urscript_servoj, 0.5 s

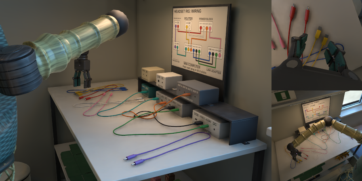R joints 105 12 64 74 -64 -75 -118, 840 70 61, -9 1 -100, 13 99 0, 66. Torso joints 559. Camera -560 -874 464, 89 38 -26, 39 -92 -1
servoj([1.8295, 0.2052, 1.1108, 1.2980, -1.1189, -1.3068, -2.0598])
rq_move(105)
set_torso([0.559])

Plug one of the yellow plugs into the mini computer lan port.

servoj([1.7924, 0.2130, 1.0847, 1.3106, -1.1421, -1.2555, -2.0074])
rq_move(193)
